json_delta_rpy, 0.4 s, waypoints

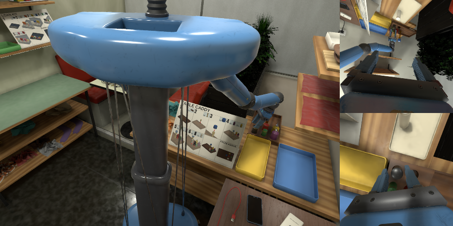R 456 -583 101, -3 33 -94, 100 9 0, 45. L 511 -87 437, -3 -85 -53, 100 -4 0, 94. Base. Camera -708 -158 915, 82 12 -56, 16 -99 2

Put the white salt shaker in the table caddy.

{"right": {"position": {"x": -0.9, "y": 1.1, "z": 20.1}, "rotation": {"roll": 0.2, "pitch": 0.0, "yaw": 0.0}}, "left": {"position": {"x": 0.0, "y": 0.2, "z": 0.0}}, "base": {"forward": 0.1, "left": -0.1, "turn_left": 0.0}}
